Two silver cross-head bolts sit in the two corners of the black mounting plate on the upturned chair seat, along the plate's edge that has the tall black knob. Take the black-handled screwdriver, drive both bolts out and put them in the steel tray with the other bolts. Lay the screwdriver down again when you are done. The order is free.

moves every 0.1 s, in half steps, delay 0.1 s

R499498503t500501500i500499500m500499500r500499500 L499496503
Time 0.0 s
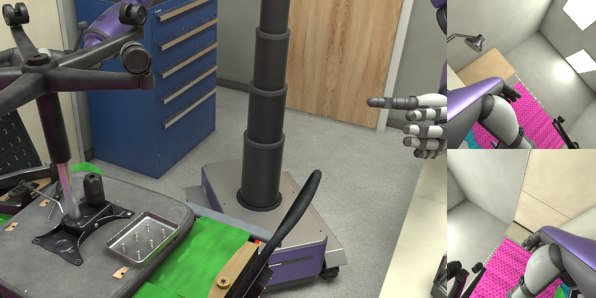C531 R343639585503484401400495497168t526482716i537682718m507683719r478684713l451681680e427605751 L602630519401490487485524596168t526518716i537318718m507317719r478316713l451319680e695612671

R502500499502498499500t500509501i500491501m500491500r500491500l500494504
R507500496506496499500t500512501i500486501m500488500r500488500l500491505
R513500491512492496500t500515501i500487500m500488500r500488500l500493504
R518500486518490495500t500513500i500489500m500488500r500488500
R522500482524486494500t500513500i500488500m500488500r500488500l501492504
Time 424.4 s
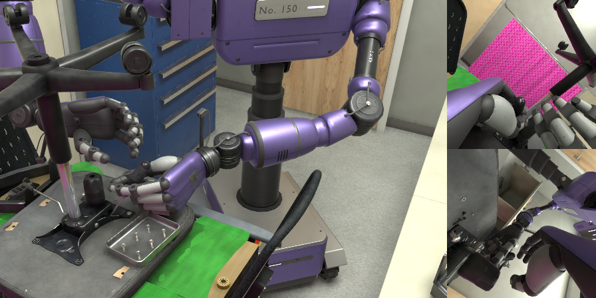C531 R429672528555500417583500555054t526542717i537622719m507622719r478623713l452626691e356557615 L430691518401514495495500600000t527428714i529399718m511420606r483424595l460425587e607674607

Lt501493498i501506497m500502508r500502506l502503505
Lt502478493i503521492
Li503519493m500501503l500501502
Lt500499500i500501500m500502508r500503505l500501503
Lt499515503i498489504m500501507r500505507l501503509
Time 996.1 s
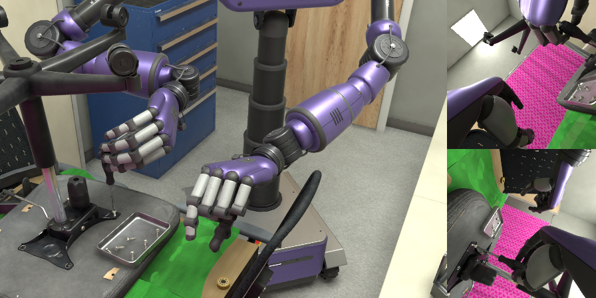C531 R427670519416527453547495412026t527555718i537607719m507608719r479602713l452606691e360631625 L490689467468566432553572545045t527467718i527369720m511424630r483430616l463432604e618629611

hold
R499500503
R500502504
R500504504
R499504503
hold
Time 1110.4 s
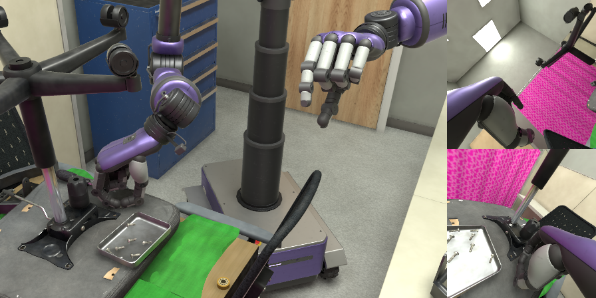C531 R427716528492599492401491488000t529569695i533592698m511578612r482573601l462572591e446664660 L550619496469567432553571546045t527467718i527369720m511424630r483430616l463432604e696570619

hold
hold
hold
hold
hold
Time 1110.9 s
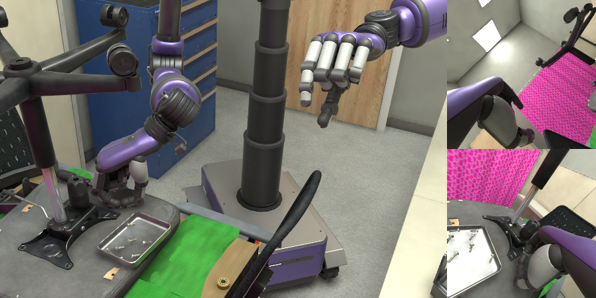C531 R427716528492599492401491488000t529569695i533592698m511578612r482573601l462572591e446664660 L550619496469567432553571546045t527467718i527369720m511424630r483430616l463432604e696570619

hold
hold
hold
hold
hold
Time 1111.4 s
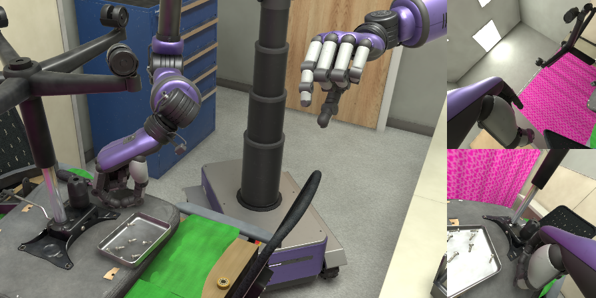C531 R427716528492599492401491488000t529569695i533592698m511578612r482573601l462572591e446664660 L550619496469567432553571546045t527467718i527369720m511424630r483430616l463432604e696570619

hold
hold
hold
hold
hold
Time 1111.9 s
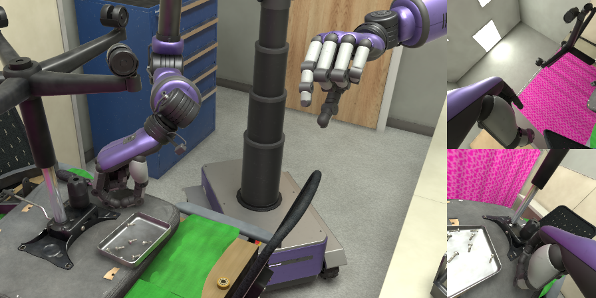C531 R427716528492599492401491488000t529569695i533592698m511578612r482573601l462572591e446664660 L550619496469567432553571546045t527467718i527369720m511424630r483430616l463432604e696570619

hold
hold
hold
hold
hold
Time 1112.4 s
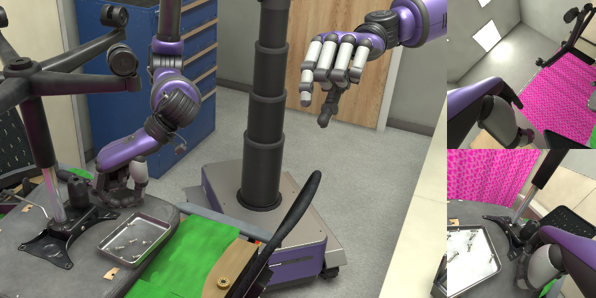C531 R427716528492599492401491488000t529569695i533592698m511578612r482573601l462572591e446664660 L550619496469567432553571546045t527467718i527369720m511424630r483430616l463432604e696570619

hold
hold
hold
hold
hold
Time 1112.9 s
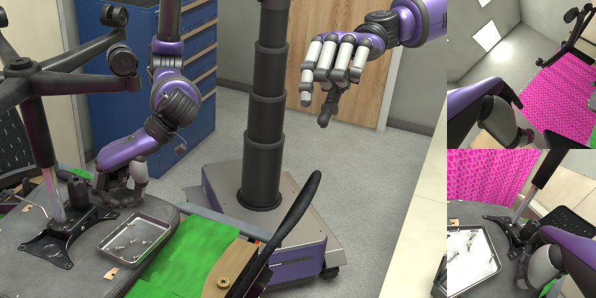C531 R427716528492599492401491488000t529569695i533592698m511578612r482573601l462572591e446664660 L550619496469567432553571546045t527467718i527369720m511424630r483430616l463432604e696570619

hold
hold
R499498503
R499496503
R499490503
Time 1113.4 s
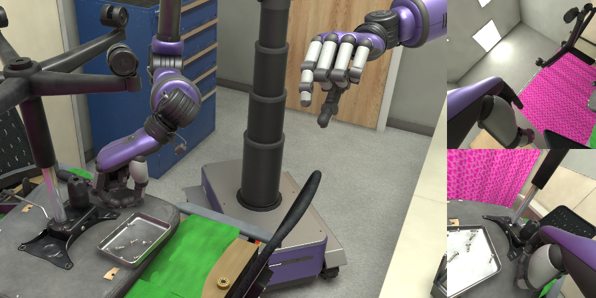C531 R427716528492599492401491488000t529569695i533592698m511578612r482573601l462572591e446664660 L550619496469567432553571546045t527467718i527369720m511424630r483430616l463432604e696570619

R499488503
R501490502
Ri500497499r500501499
hold
R498498501
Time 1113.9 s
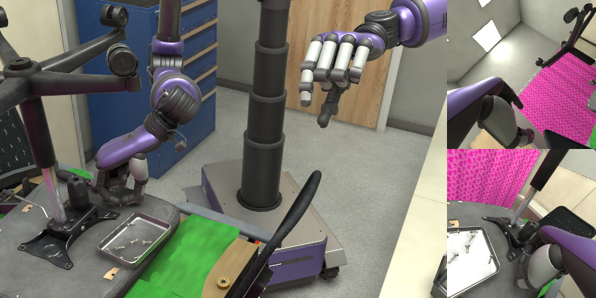C531 R427715528492599492401491488000t529569695i532592698m511578612r482573600l462572591e446664660 L550619496469567432553571546045t527467718i527369720m511424630r483430616l463432604e696570619

Rt501503499
hold
hold
hold
hold
R499490503
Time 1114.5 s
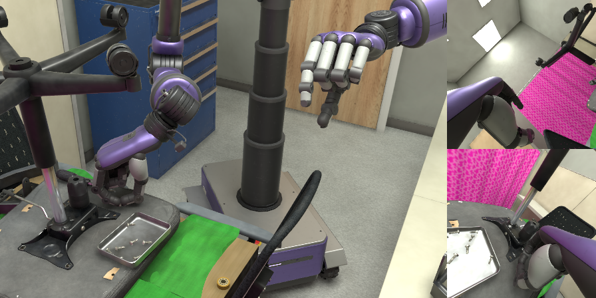C531 R427714528492599492401491488000t529569695i532592698m511578612r483574600l462572591e446664660 L550619496469567432553571546045t527467718i527369720m511424630r483430616l463432604e696570619

R500484504
R500480504
R500480504
R500478504
R500478504e500500470
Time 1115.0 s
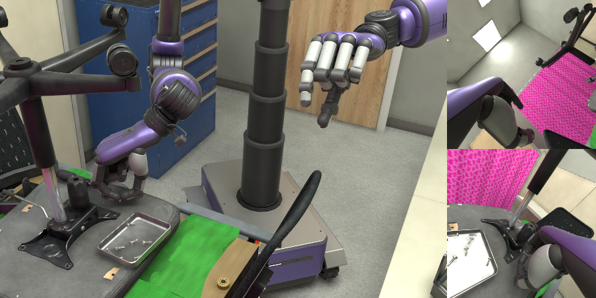C531 R427710529492599492401491488000t529569695i532592698m511578612r483574600l462572591e446664660 L550619496469567432553571546045t527467718i527369720m511424630r483430616l463432604e696570619

R500480504
R499482503
R499488503
hold
hold
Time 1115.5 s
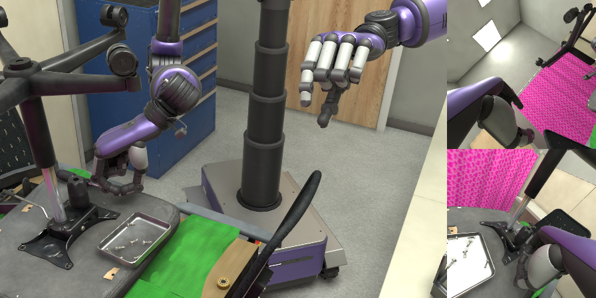C531 R427706529492599492401491488000t529569695i532592698m511578612r483574600l462572591e445664659 L550619496469567432553571546045t527467718i527369720m511424630r483430616l463432604e696570619

R500500500
hold
R506496499501500497500
R513492495500500496500
R519488490499498494500
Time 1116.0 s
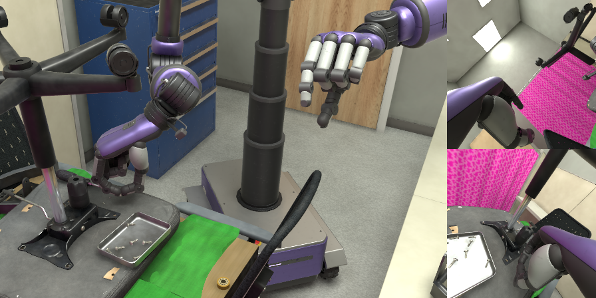C531 R429706529494599492401493488000t529569695i532592698m511578612r483574600l462572591e446664658 L550619496469567432553571546045t527467718i527369720m511424630r483430616l463432604e696570619

R524488485498498492500
R527490479500500491500
R528490476500500491500
R529490473500498491500
R527490474497498490500e517494450
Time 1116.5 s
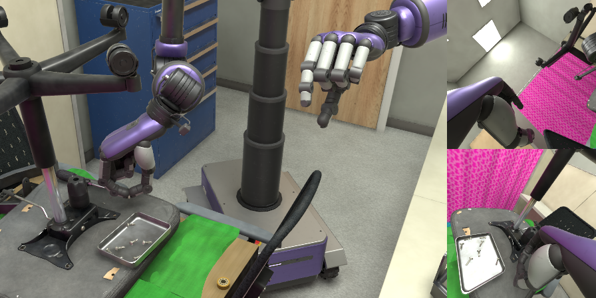C531 R437703522502600492401501487000t529569695i532592698m511578612r483574600l462572591e451664652 L550619496469567432553571546045t527467718i527369720m511424630r483430616l463432604e696570619

R526492472497498490500
R523494472497498490500
R525496471499500489500
R524496469499500489500
R523498467499498489500
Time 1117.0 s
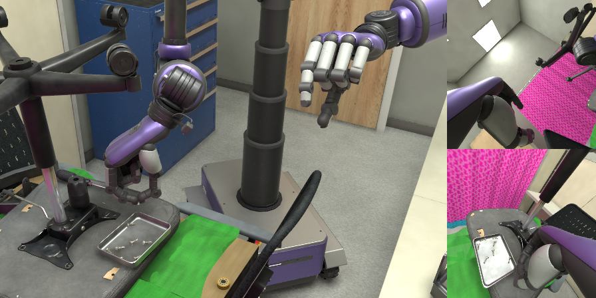C531 R444702514511599491401510486000t529569695i532592698m511578612r483574600l462572591e456663644 L550619496469567432553571546045t527467718i527369720m511424630r483430616l463432604e696570619

R522500468497498490500
R520502469497498490500
R519504467497500490500e510490456
R514508470498500492500
R510510472496498493500
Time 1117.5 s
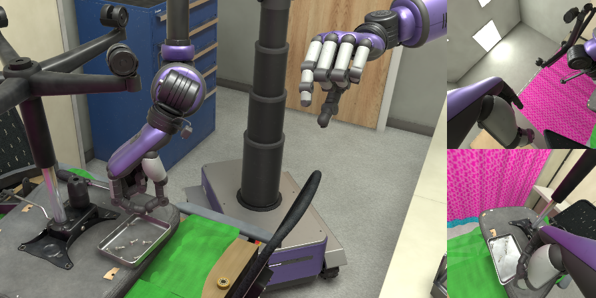C531 R450704505520598491403519485000t529569695i532592698m511578612r483574600l462572591e459661636 L550619496469567432553571546045t527467718i527369720m511424630r483430616l463432604e696570619

R504514478496498493500
R501516486497500495500
R499520494
R497524499497500499500
R499524503e491498491
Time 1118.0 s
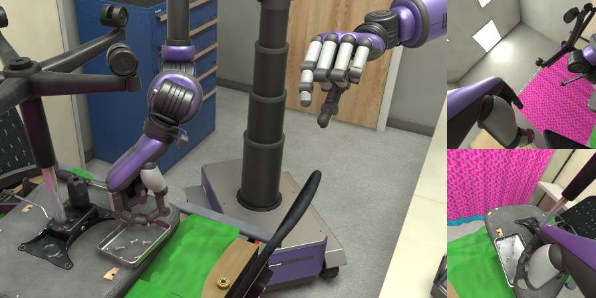C531 R451709500524597490404523484000t529569695i532592698m511578612r483574600l462572591e459661634 L550619496469567432553571546045t527467718i527369720m511424630r483430616l463432604e696570619

R499518503e480498488
R497514504e478496484
R497512504e480496484
Re490494481
hold
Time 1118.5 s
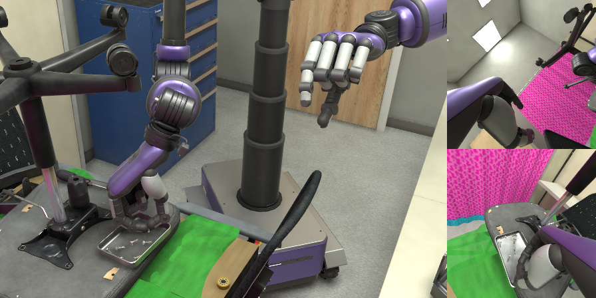C531 R451713500524597489404522484000t529569695i532592698m511578612r483574600l462572591e454661635 L550619496469567432553571546045t527467718i527369720m511424630r483430616l463432604e696570619

hold
R501498502
hold
hold
Rt501501500i500500499m500497506r500500505l501498506
Rt500499500i499502500m500495508r500499507l500499506
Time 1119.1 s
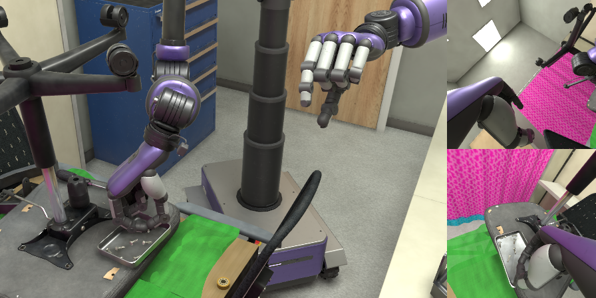C531 R451713500524597489404522484000t529569695i532592698m511577613r483574601l462571592e454661635 L550619496469567432553571546045t527467718i527369720m511424630r483430616l463432604e696570619

Rt500491501i498510500m499499512r500499505l500499504
Ri498511500r500499503l500499503
Rt500493500m500501505r500500503l501500503
Rm500500504r500500503l501500503
Ri500501500m500501504r500500504l501500503
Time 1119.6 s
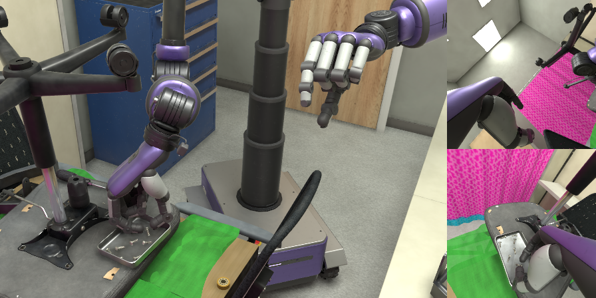C531 R451713500524596489404522484003t529560696i530604698m511575626r483573609l462570599e454661635 L550619496469567432553571546045t527467718i527369720m511424630r483430616l463432604e696570619

Rr500500504l500500503
Rm500501503l501500503
Rr500499503l501499502
hold
Rr500498502l501499501
R499494503
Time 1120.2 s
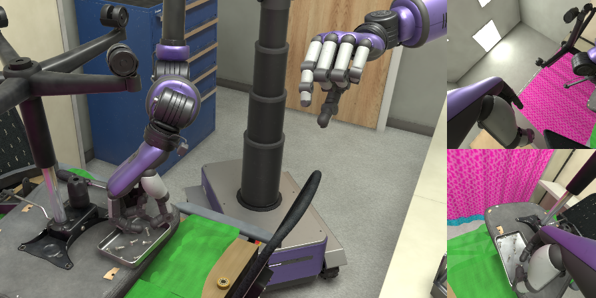C531 R451713500524596489404522484004t529560696i531605698m511575630r483571615l463569604e454661635 L550619496469567432553571546045t527467718i527369720m511424630r483430616l463432604e696570619

R499488503m499501500e489494474
R499480503e471490470
R498470501e458488464
R498460501i501499500e453484459
R498456501m499500500e463484456
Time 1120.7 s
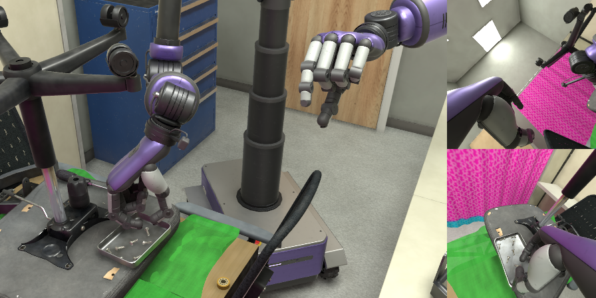C531 R451707501523597489403521485004t529560696i531605698m511576630r483571615l463568604e445660633 L550619496469567432553571546045t527467718i527369720m511424630r483430616l463432604e696570619

R498456501e483486459
R498462501
R498474501
R498486501
R499496503
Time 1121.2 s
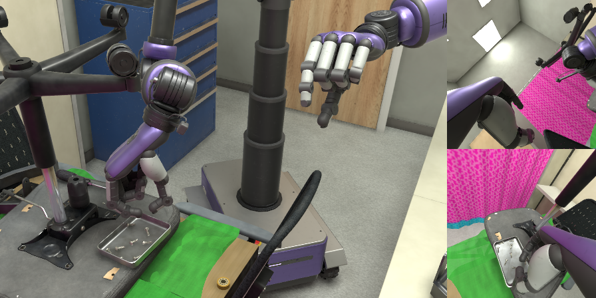C531 R451699500524597489404522484004t529560696i532604698m510576630r483571615l463568604e441658630 L550619496469567432553571546045t527467718i527369720m511424630r483430616l463432604e696570619

hold
hold
hold
R508488514496498505500t501496500i500504500
R515478528490496510500t500487501i499513500
R524470541485494515500t499483506i497520510m499500500
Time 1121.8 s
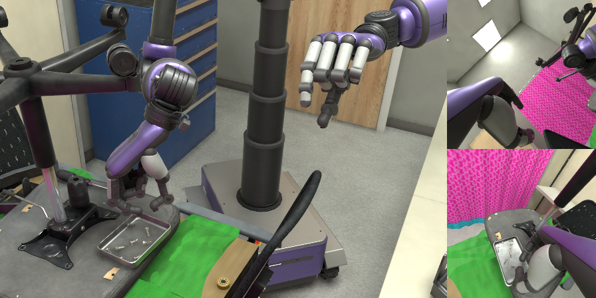C531 R452697503521597487403518482011t529555696i532609698m510576630r483571615l463568604e441659633 L550619496469567432553571546045t527467718i527369720m511424630r483430616l463432604e696570619

R532466547482494517500t495484511
R535466549480494518500t495490509i498508507
R539468552481492519500t496491506i499502502e491506539
R542466553481492519500t499497501m501500500e488504533
R542468553481492519500t500498500i498500500
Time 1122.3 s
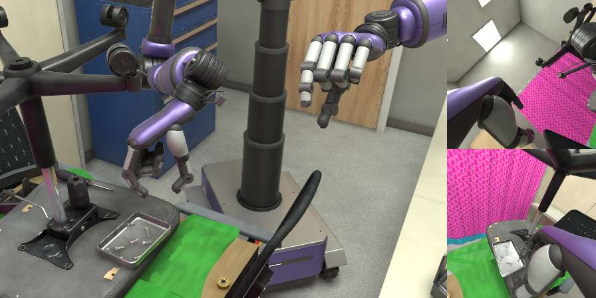C531 R461688514504595469403496475038t524536708i529626709m509576630r483571615l463568604e437662649 L550619496469567432553571546045t527467718i527369720m511424630r483430616l463432604e696570619

R543470554482490517500t502501499
R543472554482490517500t502502499m501500500
R541472555482492517500e491500525
R539474556482492517500
R536476555482490517500e502500533
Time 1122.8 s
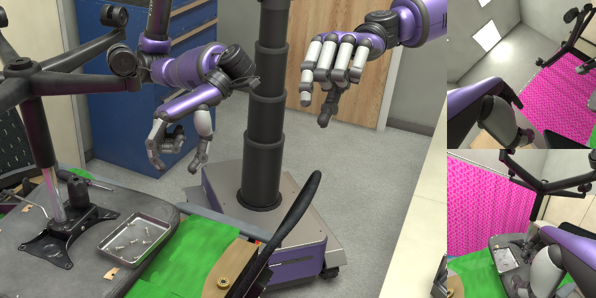C531 R470679528490587452408473471036t527539706i527625708m511576630r483571615l463568604e432662662 L550619496469567432553571546045t527467718i527369720m511424630r483430616l463432604e696570619

R533480553483490516500e509502538
R525486548486494512500e509502529
R517490536489496508500e517502527
R509496518493496504500e521504514
R504498507498498501500
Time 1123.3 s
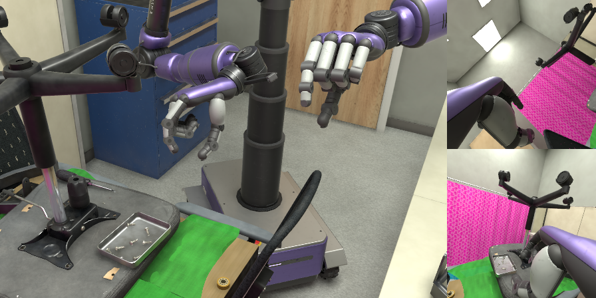C531 R476675537483579441414459470035t526539706i527625708m511576630r483571615l463568604e432661674 L550619496469567432553571546045t527467718i527369720m511424630r483430616l463432604e696570619

hold
hold
hold
hold
hold
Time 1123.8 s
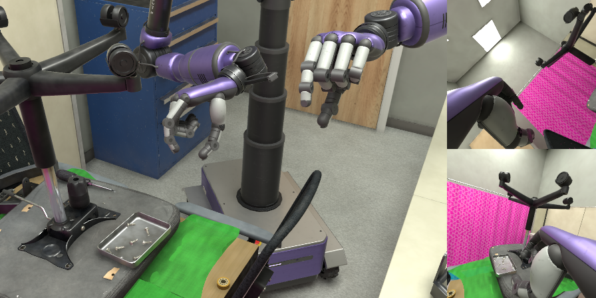C531 R476675537484579441414460469035t526539706i527625708m511576630r483571615l463568604e432662674 L550619496469567432553571546045t527467718i527369720m511424630r483430616l463432604e696570619

R499500503
hold
hold
hold
hold
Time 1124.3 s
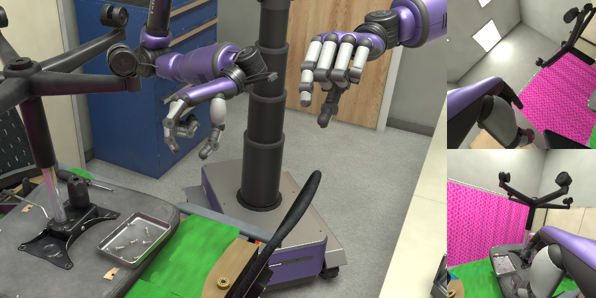C531 R476675537484579441414460469035t526539706i527625708m511576630r483571615l463568604e432662675 L550619496469567432553571546045t527467718i527369720m511424630r483430616l463432604e696570619

hold
hold
hold
hold
hold
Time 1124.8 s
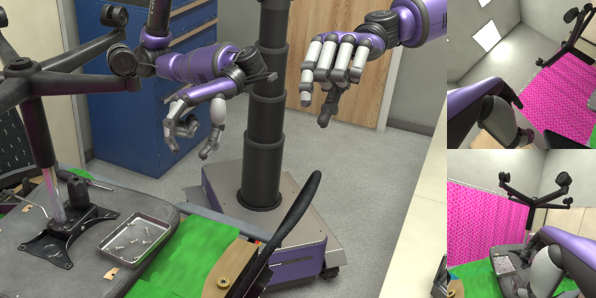C531 R476675537484579441414460469035t526539706i527625708m511576630r483571615l463568604e432662675 L550619496469567432553571546045t527467718i527369720m511424630r483430616l463432604e696570619

done
